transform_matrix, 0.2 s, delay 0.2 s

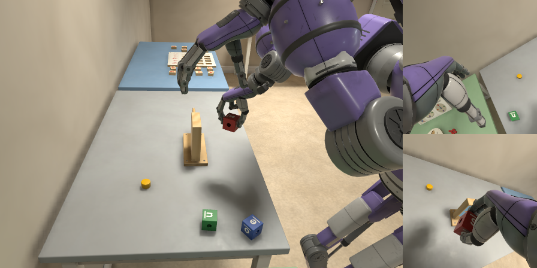R 441 -222 220, 0 0 -100, 79 -62 0, 37, tips 16 20 124, 24 72 125, 7 72 125, -10 43 55. L 555 24 451, 0 0 -100, -100 0 0, 96, tips 15 12 123, 21 -106 124, 4 -106 125, -13 -107 122. Base. Camera 656 526 655, -13 -83 -53, -99 13 4
right matrix: 0.618 0.786 -0.002 0.441 0.786 -0.618 0.005 -0.222 0.003 -0.004 -1.000 0.220; gripper: 0.037; thumb: 0.016 0.020 0.124; index: 0.024 0.072 0.125; middle: 0.007 0.072 0.125; ring: -0.010 0.043 0.055
left matrix: 0.000 -1.000 0.000 0.555 -1.000 0.000 0.000 0.024 0.000 0.000 -1.000 0.451; gripper: 0.096; thumb: 0.015 0.012 0.123; index: 0.021 -0.106 0.124; middle: 0.004 -0.106 0.125; ring: -0.013 -0.107 0.122
base: 0.000 0.000 0.000

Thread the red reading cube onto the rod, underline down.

right matrix: 0.618 0.786 -0.002 0.441 0.786 -0.618 0.005 -0.223 0.002 -0.005 -1.000 0.220; gripper: 0.022; thumb: 0.017 0.038 0.120; index: 0.023 0.063 0.124; middle: 0.006 0.064 0.123; ring: -0.010 0.042 0.056
left matrix: 0.000 -1.000 0.000 0.555 -1.000 0.000 0.000 0.023 0.000 0.000 -1.000 0.451
base: 0.047 -0.039 -0.066
